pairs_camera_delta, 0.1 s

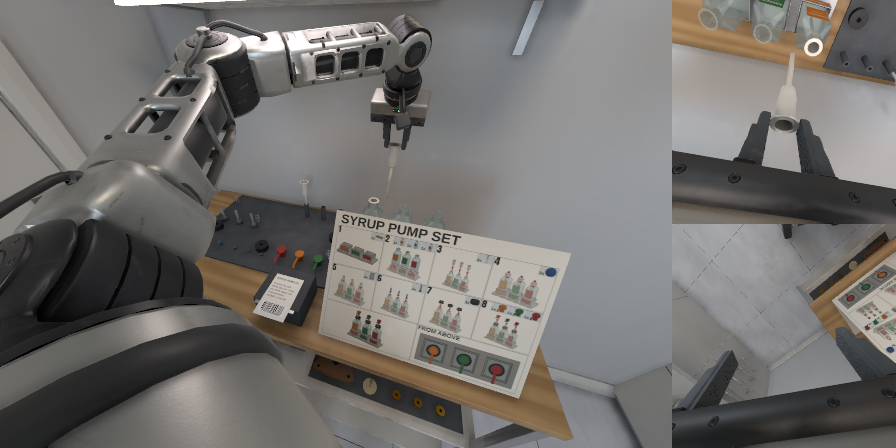R 434 120 37, 0 77 64, -71 -45 54, 110. L 146 -199 546, 16 43 89, -94 -22 27, 31. Base. Head 44 40. Camera 548, 0 -77 -64

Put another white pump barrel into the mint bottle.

R: position x=+0 y=-1 z=+0 | L: position x=+34 y=+15 z=-17 rotation rx=-0.1 ry=+0.1 rz=-0.1 grip=-6 | base forward=+0 left=+0 turn_left=+0.0 | head pan=-0.2 tilt=+0.0
